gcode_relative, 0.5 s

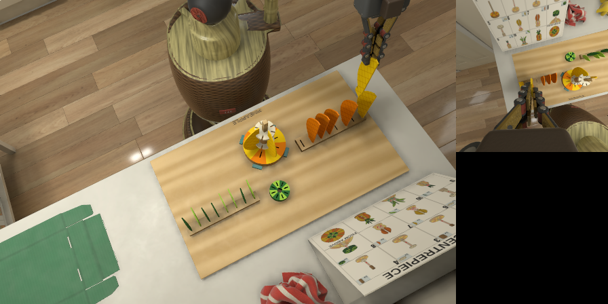R 353 344 345, 26 5 -96, 13 -99 -2, 2. Camera 780 29 1028, -34 -4 -94, 12 99 -8

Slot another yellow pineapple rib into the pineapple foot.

G91 G1 X20.4 Y-100.3 Z24.8 A-0.3 B-0.3 C-40.8 S0.0
